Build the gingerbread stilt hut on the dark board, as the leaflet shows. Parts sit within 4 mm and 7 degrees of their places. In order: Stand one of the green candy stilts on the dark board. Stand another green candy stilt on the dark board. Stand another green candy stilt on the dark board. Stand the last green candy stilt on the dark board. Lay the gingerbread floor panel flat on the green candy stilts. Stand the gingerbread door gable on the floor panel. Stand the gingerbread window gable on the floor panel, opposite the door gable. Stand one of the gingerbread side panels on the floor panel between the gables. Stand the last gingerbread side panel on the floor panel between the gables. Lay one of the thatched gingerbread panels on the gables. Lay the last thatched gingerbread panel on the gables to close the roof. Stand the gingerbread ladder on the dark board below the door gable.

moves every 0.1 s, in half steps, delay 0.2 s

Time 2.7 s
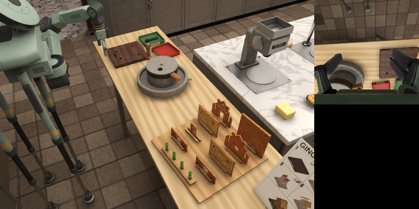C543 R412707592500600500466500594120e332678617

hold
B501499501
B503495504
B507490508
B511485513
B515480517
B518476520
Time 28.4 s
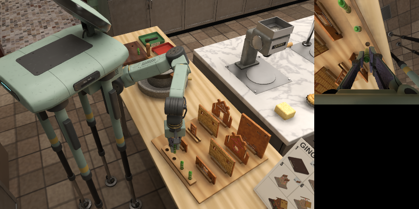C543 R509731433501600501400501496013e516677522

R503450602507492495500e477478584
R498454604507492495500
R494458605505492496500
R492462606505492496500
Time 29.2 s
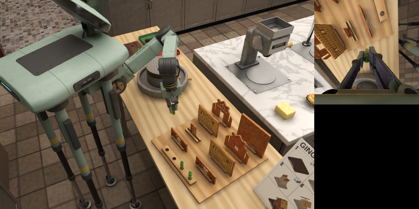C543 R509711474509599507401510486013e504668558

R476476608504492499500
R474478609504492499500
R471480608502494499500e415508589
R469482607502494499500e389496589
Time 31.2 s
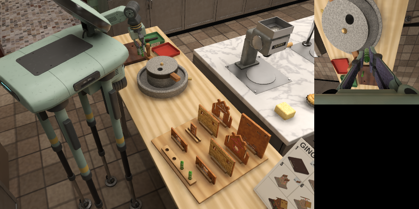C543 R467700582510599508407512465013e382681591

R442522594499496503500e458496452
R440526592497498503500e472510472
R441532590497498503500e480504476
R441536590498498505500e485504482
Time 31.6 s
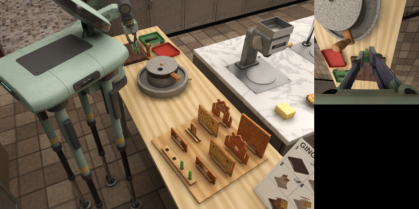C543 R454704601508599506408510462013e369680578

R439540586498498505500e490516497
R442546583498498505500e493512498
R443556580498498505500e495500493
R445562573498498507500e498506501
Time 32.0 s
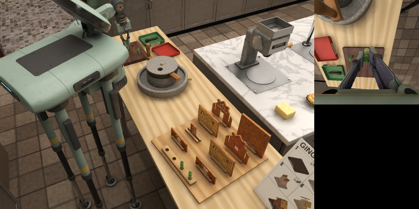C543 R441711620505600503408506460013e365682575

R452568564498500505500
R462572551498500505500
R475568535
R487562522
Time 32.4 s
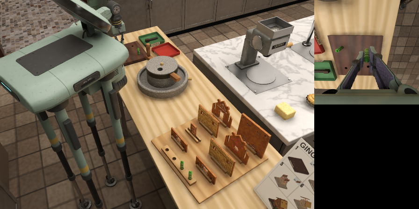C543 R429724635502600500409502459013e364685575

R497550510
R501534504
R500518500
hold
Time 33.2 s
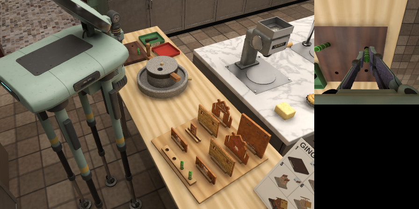C543 R425739640500600500409500459013e362693576

R500502500
R500506500
R500508500498500501500
R500508500
R500508500
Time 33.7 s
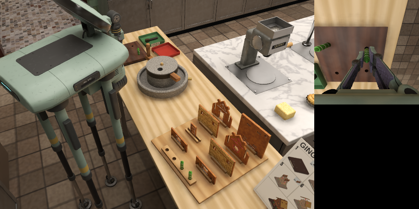C543 R426739640500600500409500459013e362693576

R500508500
R500508500
R500508500
R500510500
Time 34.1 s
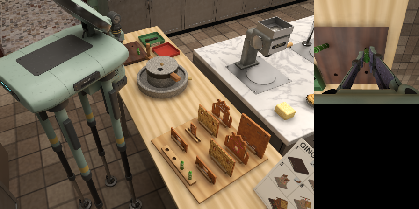C543 R426741640500600499409500459013e363693577

R500514500
R500516500
R500514500
R500512500
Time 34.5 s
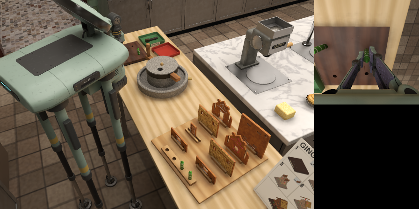C543 R426743640500600499409500459013e362695577

R500510500
hold
R500502500
hold
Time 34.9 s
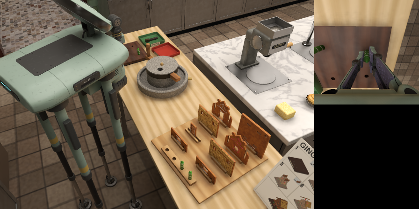C543 R426746640500600499409500459013e362696577

hold
R500502500500500500527
hold
hold
hold
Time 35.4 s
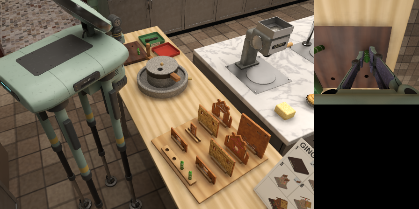C543 R426746640500600499409500459016e362696577

hold
hold
hold
hold
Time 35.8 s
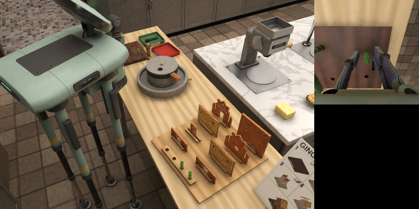C543 R426746640500600499409500459040e362696577

R500484500
R500466500
R501446497
R505434491
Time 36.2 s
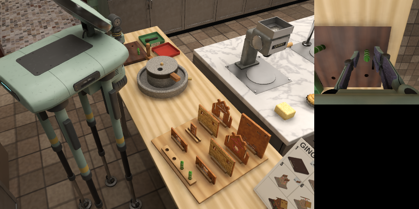C543 R426744640500600500409500459040e362696577

R521428470499498503500
R535430446498496505500
R546438426498496507500
R551446416497494508500
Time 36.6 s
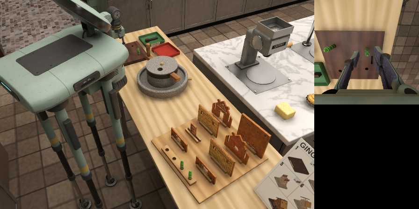C543 R428730636499600499409499458040e364689576

R556456412496494506500e518450491
R557462409496494506500e519462499
R557466405496494506500e520482514
R555468405493494505500e525494527
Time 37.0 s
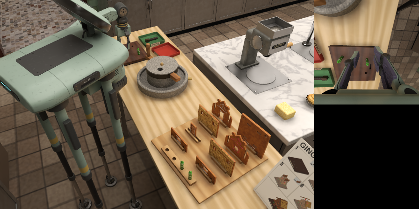C543 R439719618494600498411494455040e367678574

R556470403493496505500e532500537
R556472401493496505500e538500541
R557476398493494505500e546500546
R555478399493494505500e556498549
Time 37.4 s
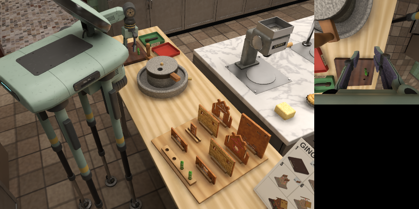C543 R451713598490599495413489452040e372675578

R555478399495494504500e564492548
R554480397495494504500e570482541
R554482397495496504500e579482542
R554484395495496504500e579466527
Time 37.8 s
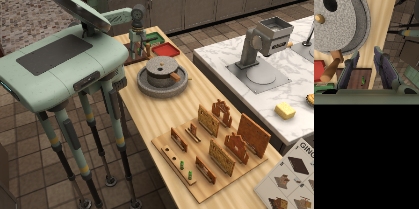C543 R462708578487599492415485449040e383674588

R552486396494496502500e583464521
R551486394494494502500e600478530
R551486394494496502500e619496540
R552488396494496502500e632502536
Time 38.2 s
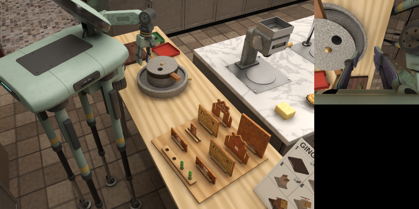C543 R473704556484598490417481447040e399667594

R549490395e639504527
R548492393496496500500e647504513
R548494391496496500500e650508499
R548496391e655510484
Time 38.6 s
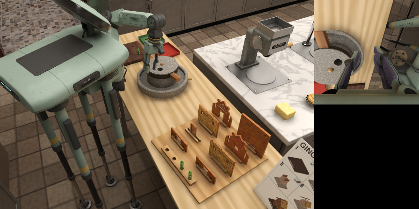C543 R485702532483598487419479445040e433666601

R545498390e656514471
R543498391497498499500e652516455
R542500389497496499500e649522442
R542502387e644528429
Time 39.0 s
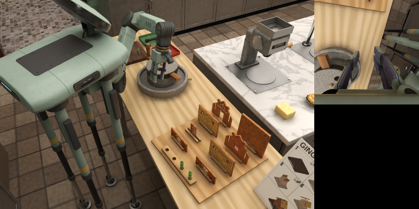C543 R494701509483598487420478444040e465667595

R539504386e630522415
R537506387499500496500e612518407
R535510387500500496500e592508402
R534512388500500496500e582512397
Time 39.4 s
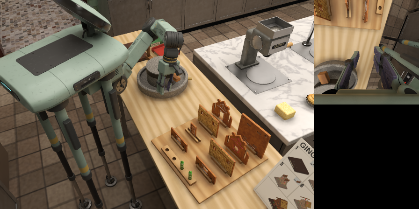C543 R502701486483598486420479444040e492671578

R533514386502500495500e568504394
R533516386502500493500e561510388
R530520385503500492500e552514387
R526524387503502492500e539508386
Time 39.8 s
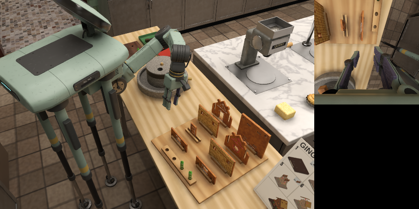C543 R508703466485598489420482444040e504672561

R524530385503502492500
R521532389505504490500
R519540389506504489500
R516546393506504489500
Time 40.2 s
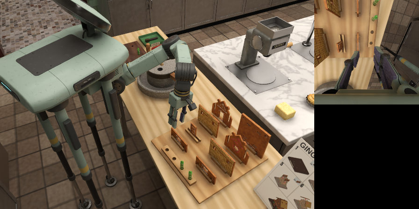C543 R513709440491599493418488445040e514672532

R511556403506504489500
R507560420505504490500
R505560442503504492500
R504558462502502493500
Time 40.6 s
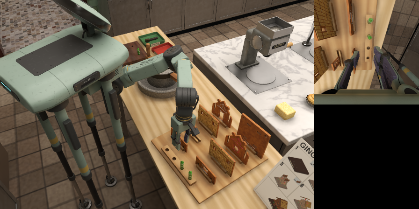C543 R516720421497600499415497447040e514674510

R503550481
R500538494
R500520500
hold
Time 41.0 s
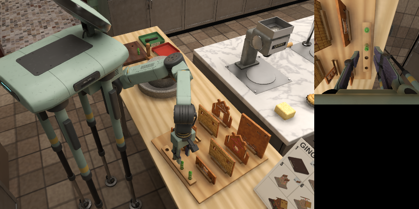C543 R516729415500600500415500448040e514677505

hold
R502516499
R502534499
R502550499
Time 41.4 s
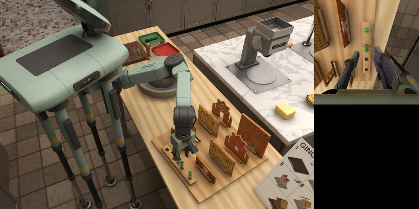C543 R516731415500600500415500448040e515679505

R500554500
R500548500
R500534500
R500518500
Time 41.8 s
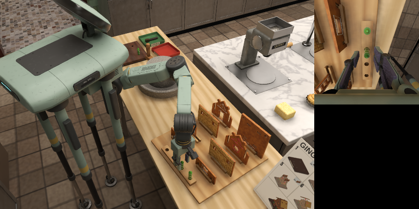C543 R516741415500600500415500448040e516682506

hold
R500500500
R500500500500502500467
hold
hold
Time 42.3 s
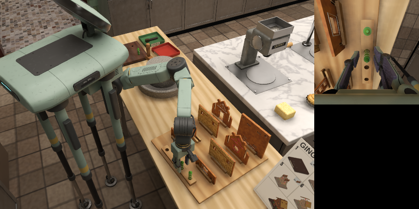C543 R516744415500600500415500448040e517684506

hold
hold
hold
hold
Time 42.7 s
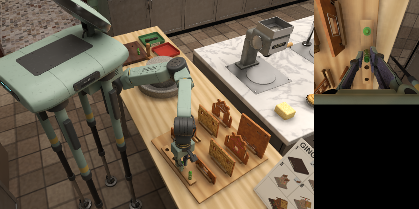C543 R516744415500600500414500448015e517685506

hold
hold
hold
R500484500
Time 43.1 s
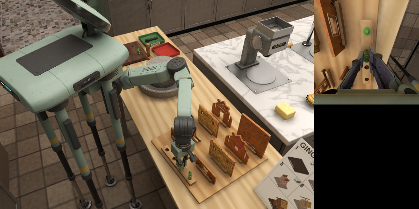C543 R516744415500600500414500448013e517685506

R501466502
R503448512
R504440526501500497500
R507434551504500494500
